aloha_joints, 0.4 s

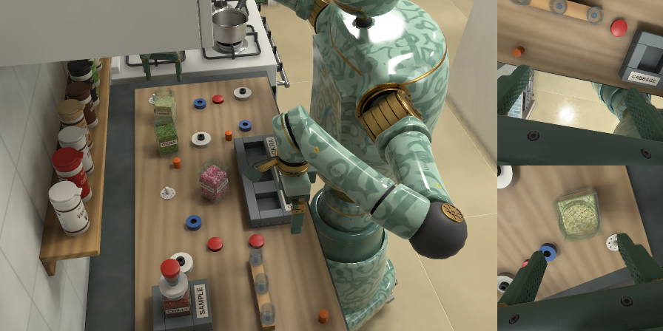R joints 110 43 -107 84 -110 100 -67, 544 -272 163, 0 0 -100, 97 -24 0, 82. L joints 144 84 -117 136 153 -126 98, 301 342 240, -1 0 -100, 0 -100 0, 110. Torso joints 351. Base. Camera 491 985 1037, -11 -69 -71, -99 16 0
[2.519, 1.462, -2.043, 2.375, 2.675, -2.201, 1.702, 1.00, 1.914, 0.748, -1.865, 1.473, -1.925, 1.746, -1.177, 0.75, 0.351, 0.000, 0.000, 0.000]

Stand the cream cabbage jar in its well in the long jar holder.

[2.520, 1.462, -2.043, 2.377, 2.676, -2.203, 1.705, 1.00, 1.915, 0.750, -1.865, 1.476, -1.925, 1.746, -1.175, 0.75, 0.351, 0.007, 0.009, 0.015]
